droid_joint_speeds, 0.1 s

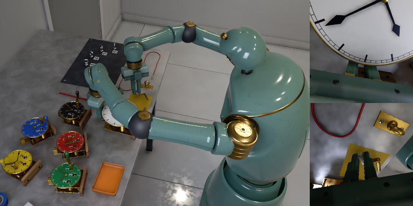R joints 114 14 -89 72 -110 108 74, 603 -28 29, -14 17 -98, -77 -64 0, 11. L joints 115 19 -93 58 131 -112 78, 690 156 25, -1 1 -100, -4 100 1, 12. Torso joints 125. Camera 223 973 1009, 20 -69 -70, -94 -33 5

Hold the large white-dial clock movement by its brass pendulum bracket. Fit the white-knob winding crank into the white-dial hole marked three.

[0.11, 0.16, 0.26, 0.20, 0.17, -0.19, -0.76, 1.00, 0.00, -0.02, 0.00, -0.04, 0.00, 0.00, -0.01, 1.00, 0.000]
